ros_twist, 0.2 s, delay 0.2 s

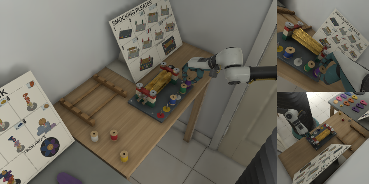R 386 -431 60, 15 -8 -99, 86 -49 17, 19, tips 16 29 124, 24 62 126, 6 64 125, -10 43 56, -22 42 51. Base. Camera 536 402 789, 6 -70 -71, -99 -12 3

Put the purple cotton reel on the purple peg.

twist: {linear: {x: 0.000, y: -0.001, z: -0.021}, angular: {x: 0.00, y: 0.00, z: 0.00}}
gripper: {position: 0.004}
thumb: {thumb_x: 0.000, thumb_y: 0.000, thumb_z: 0.000}
index: {index_x: 0.000, index_y: 0.000, index_z: 0.000}
middle: {middle_x: 0.000, middle_y: 0.000, middle_z: 0.000}
ring: {ring_x: 0.000, ring_y: 0.000, ring_z: 0.000}
little: {little_x: 0.000, little_y: 0.000, little_z: 0.000}
cmd_vel: {linear: {x: 0.000, y: 0.000}, angular: {z: 0.00}}
